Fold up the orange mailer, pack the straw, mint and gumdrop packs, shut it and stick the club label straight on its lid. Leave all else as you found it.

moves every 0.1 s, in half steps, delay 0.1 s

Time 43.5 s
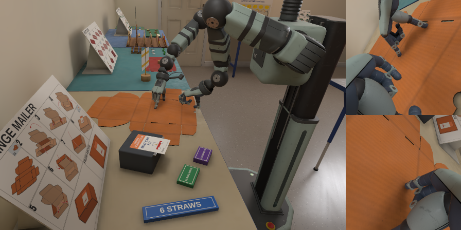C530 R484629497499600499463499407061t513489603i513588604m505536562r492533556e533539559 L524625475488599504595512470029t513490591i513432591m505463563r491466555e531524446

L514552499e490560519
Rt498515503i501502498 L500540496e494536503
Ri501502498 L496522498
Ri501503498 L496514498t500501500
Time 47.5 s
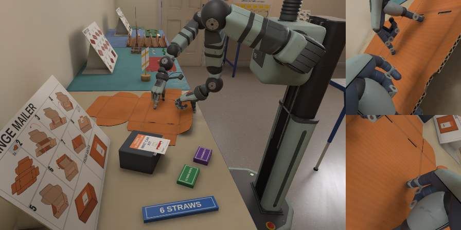C530 R484630497498600500463499407062t512489603i513591603m505536562r492533556e533539558 L513625475489599504594512467031t514492591i513432591m505463563r491466555e531518436

L429472504t499498499
Rt504512503 L423490505
L425510504t499497499
L435524504t498496499
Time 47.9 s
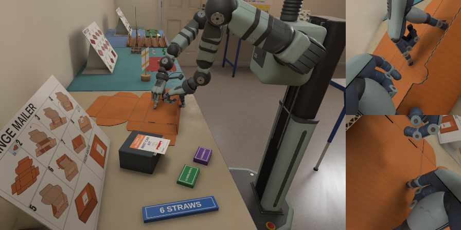C530 R484630496498600500463499407062t512489603i512591603m505536562r492533556e533539558 L499622476489599504593512466032t514492591i513432591m505463563r491466555e531517430

L456522502
hold
Rt505512503 L490506499
R510528505t506511503
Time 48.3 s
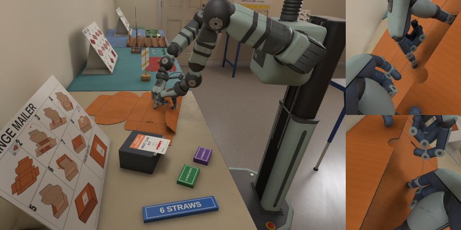C530 R484630497498600500463499407062t511489603i512591603m505536562r492533556e533539558 L494624476489599504593512466030t513490591i513432591m505463563r491466555e530520430

Ri502501500
Lt499497499
Rt507511503i503500500 L486508501500500502500
L478512500500502502500
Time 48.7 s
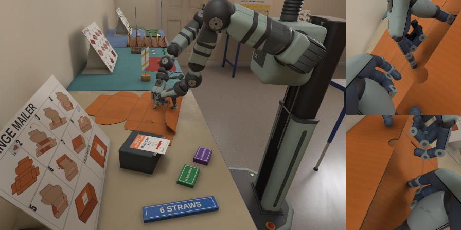C530 R484630497498600500463500407062t511489603i513592603m505536562r492533556e533539558 L493624476489599504593512466030t513490591i513432591m505463563r491466555e530520430

Ri502498500 L474516502500504502500t499497499
Rt508511503 L470518499500504502500
Ri502497501 L476518500500504502500
Rt510511503i501496502
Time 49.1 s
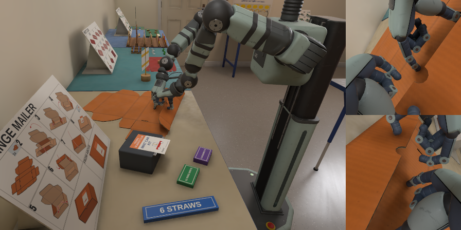C530 R484630497498600500463499407063t509489603i513592602m505536562r492533556e533539558 L490625477489599504592512463029t512489590i513432591m505463563r491466555e530521429

Rt511511503 L490516499
Rt512511503i501496502 Lt500499500
Ri501495502 L510504499
Rt513511503 L543484496
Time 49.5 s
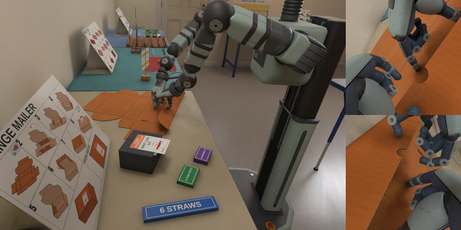C530 R484630497498600500464499407063t510488602i514591603m505536562r492533556e533539558 L490625477489599504592512463028t512488590i513432591m505463563r491466555e530521429

R512524503t513511503i500495502 L573476494502500500500
R514522503t512512503i499495502 L587474491
Ri499494502 L585468491t501501500
R514522503t512511503 L573452494t501502500
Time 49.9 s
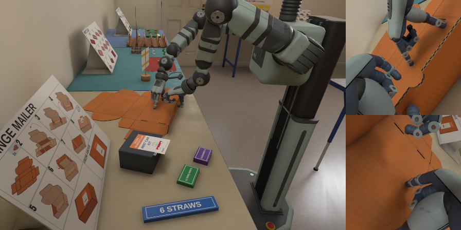C530 R483630497498600499464499407063t511488603i514590603m505536562r492533556e533539559 L506619475489599505592512463028t512488590i513432591m505463563r491466555e533513429

Ri499494502 L549456496
Rt511511503i499494502 L522478498
hold
Ri499493502
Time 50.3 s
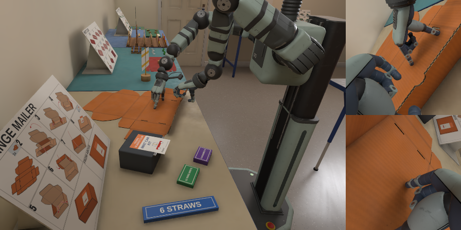C530 R483630497498600499464499407062t511488603i513590604m505536562r492533556e533539559 L513613474489599505592512464029t513489591i513432591m505463563r491466555e536507431

Rt510511503
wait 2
L504500500
Rt510511503
hold
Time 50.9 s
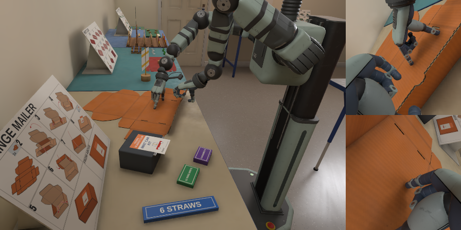C530 R484630497498600499464498407062t511488602i513590604m505536562r492533556e533539559 L513613474489599505592512463029t513489591i513432591m505463563r491466555e536507431

Rt509511503i500493502
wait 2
Rt509511503i500492502
Ri500491502
Rt508510502i500490502
Ri500489503
Ri500488503
R512522503i501487503
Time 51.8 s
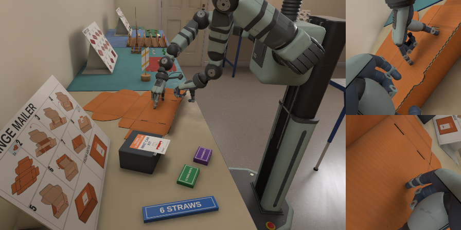C530 R484629497498600499464498407061t510489602i512589603m505536562r492533556e533539559 L513613474489599505592512464029t513489591i513432591m505463563r491466555e536507431

Rt508509502i501486503 L500500500
Rt507508502
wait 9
Rt506508502
hold
hold
hold
hold
Ri502488503
hold
hold
hold
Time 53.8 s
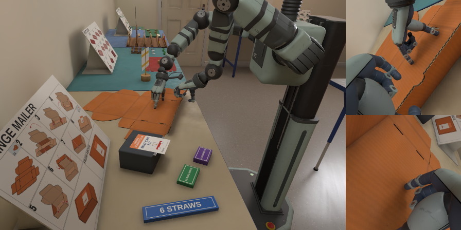C530 R484629497498600498464498407060t511489603i513587604m505536562r492533556e533539559 L513613474489599505592512464029t513489591i513432591m505463563r491466555e536507431

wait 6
Rt506507501
hold
hold
hold
Rt506506501
hold
Rt506505501
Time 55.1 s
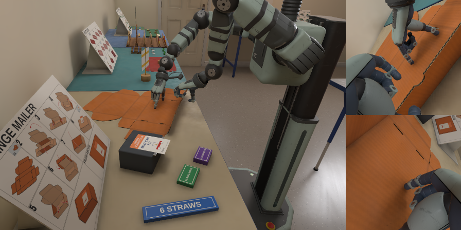C530 R484629497498600498464497407061t511488602i513586605m505536562r492533556e533539559 L513613474489599505592512464029t513489591i513432591m505463563r491466555e536507431

hold
Rt506505501
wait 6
Rt506506501
hold
hold
Ri501488502
Rt506507502
hold
hold
Rt506508502
hold
hold
hold
hold
R512528503 L474528494500512500500
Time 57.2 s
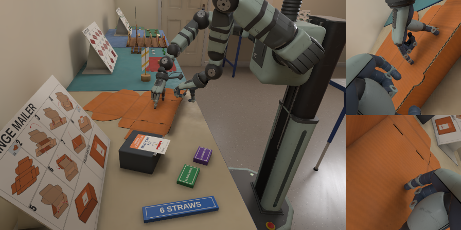C530 R484629497498600498464497407061t511488602i513586604m505536562r492533556e533539559 L513613474489599505592512464029t513489591i513432591m505463563r491466555e536507431

R512530503 L451552490500522500500
L438536493500516500500
R512532503 L440506503
L441496511
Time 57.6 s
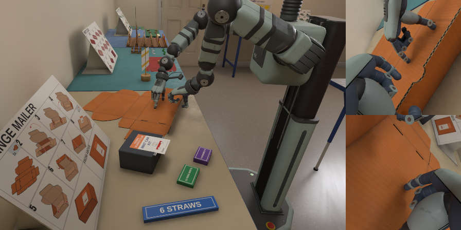C530 R483629497497600498464497407060t511488602i513584605m505536562r492533556e533539559 L503620474489599506588512454029t513490591i513432591m505463563r491466555e532515422

L443502513
L445512509
L453518508
L467522505e488532503
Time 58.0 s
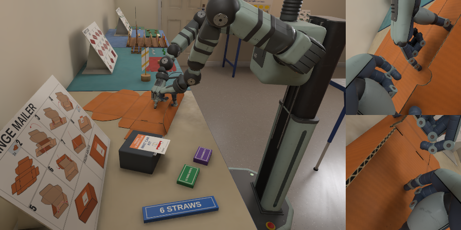C530 R484629497497600498464497407060t511488602i513584605m505536562r492533556e533539559 L492621476489599506588512454030t514491591i513432591m505463563r491466555e531518424

L480524502t499499500
L486528501
L490530501
L492528499t498499500
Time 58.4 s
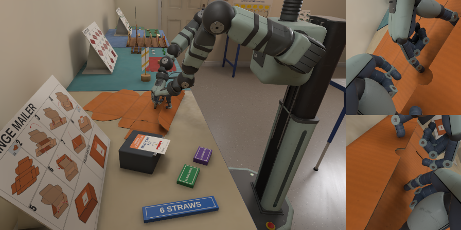C530 R484629497497600498464497407060t510488602i512585605m505536562r492533556e533539559 L488624477489599506588512454030t514490591i513432591m505463563r491466555e529522424

L494524499
hold
Ri503490503
hold
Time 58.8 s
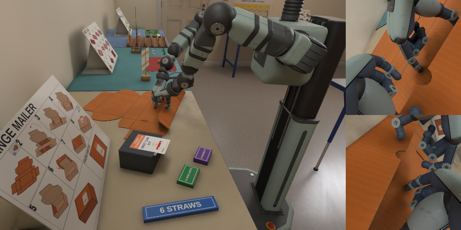C530 R484629497497600498464497407060t510488602i512585604m505536562r492533556e533539559 L488624477490599506588512454030t513490591i513432591m505463563r491466555e529522425

Lt499499500
Ri503490502
hold
Ri504490502
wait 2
Rt507506501
hold
Lt499498500
Rt507506502
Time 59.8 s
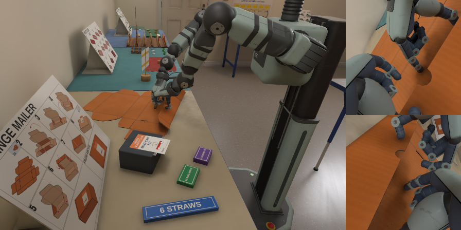C530 R484629497497600498463497407060t510488602i513584605m505536562r492533556e533539559 L488625477490599506588511454030t513490591i513432591m505463563r491466555e529522425

hold
hold
hold
Rt507506501
hold
hold
hold
Lt500499500
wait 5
Rt507506502
L492524499
L490528499
Ri504490502 L488530499
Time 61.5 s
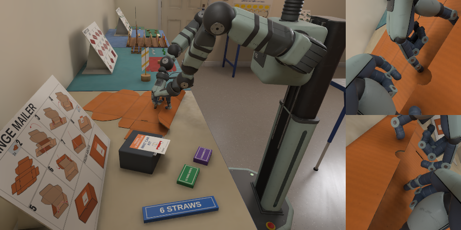C530 R484629497497600498463497407060t510488602i513585605m505536562r492533556e533540559 L488625477490599506588511454030t513490591i513432591m505463563r491466555e529522425

Rt507506501 Lt499498499
L494528499
L514506497
L539482491
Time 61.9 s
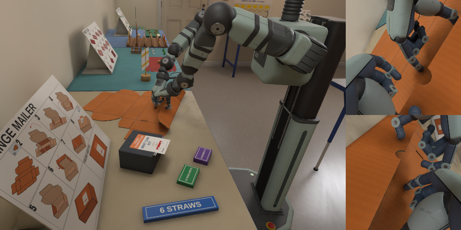C530 R484629497497600498463497407060t511488602i514585605m505536562r492533556e533539559 L489624477490599505588511454028t512488590i513432591m505463563r491466555e530522425

R512528503 L563474487
R516526503i501490502 L578474483t500501500
R516524503 L576462484
L559450487
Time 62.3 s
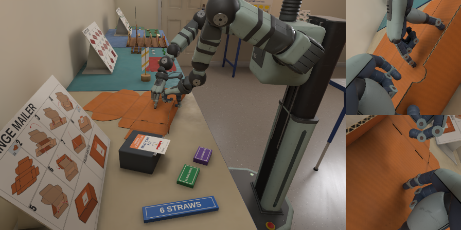C530 R483629497498600498463497407059t512489602i515585605m505536562r492533556e533539559 L503618474489599506588512454028t512488590i513432591m505463563r491466555e533513421

Ri500490502 L535466493t501501500
Rt505506502
hold
Ri500490502 Lt500501500
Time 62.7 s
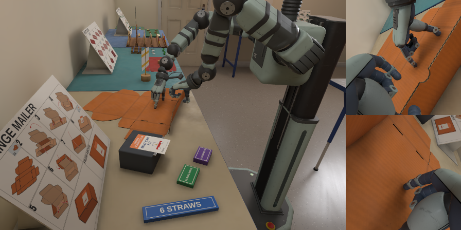C530 R484629497498600498464497407059t511488602i514584605m505536562r492533556e533539559 L508613473489599506588512454029t513489590i513432591m505463563r491466555e536509421

R512524503 L500500500
Rt505506501
hold
hold
Rt506505501
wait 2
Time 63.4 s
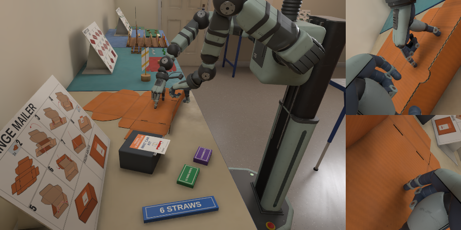C530 R484629497498600498464497407059t511489602i513584605m505536562r492533556e533539559 L508613473489599506588512454029t513490591i513432591m505463563r491466555e536508421

hold
hold
hold
Ri500490502
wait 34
R510478503 L495500488498498498500t500498500i500502500
R512436503500504496500t505510503i500485503 L492500475497494494500m500500499
R508408499500510500500t500503502i500498501 L493498469497492492500t500499500i500501500m500500499
R518416500500518500500t498502501i500506499e522448526 L497496470497492494500t500496500i500504500m500501500
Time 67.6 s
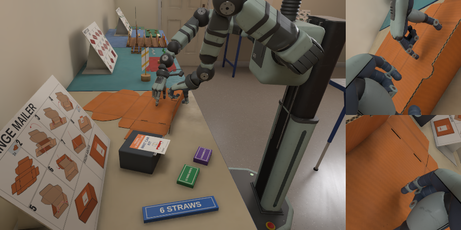C530 R485621497499600498462498407047t516495604i513573607m505536562r492533556e536530562 L506614469492600504590509456027t513488591i513433591m505463562r491466555e537507419

R522444502500524500500t498498500i500510498e520468526 L495496469497492494500t501495500i501505500m500500501
R522468502500528500500t498501500 L492498471497492492500i501505500
R522484500500528500500t499503501i500504499 L492504473497492492500i501505500
R520490500500530500500t499509501i500496501m500500499r500501499 L494510475499494494500t500497500i500505500
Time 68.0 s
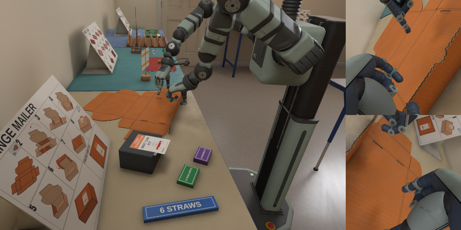C530 R489610498499600498446498416051t513495604i513582606m505536562r492533556e540524567 L504613463498600501592503462020t514484591i514438592m505463563r491466555e538506416

R522496500500530500500t500502499i500500499m500501500r500501500 L497520484498496498500t500499500i500505500
R524496500502528500500t500502495i500500498 L499528492t500497500i500505500
R524500502502528500500t500501494m500500501 L502534498t500497500
R522500502500528500500t500503494i500499496 L502534498500500500500t501495500i501504500
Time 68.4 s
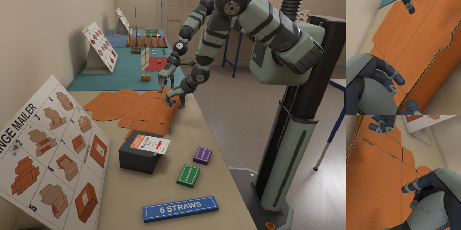C530 R494609498499600499429498430045t513501603i513580606m505537562r492534555e541522567 L503618460500600500593500464014t514481591i514444592m505463563r491466555e536510415

R522502500500528500500t500503495i500497494 L502522498i501504500
R524502500500530500500t500503495i500496494 Lt501495500i501505500
R524502500500530500500t500503495i500496494r500499500e493498485 Li500504500
R524502500502528500500t500503495i500496494e492498481 Lt500497500i500504500
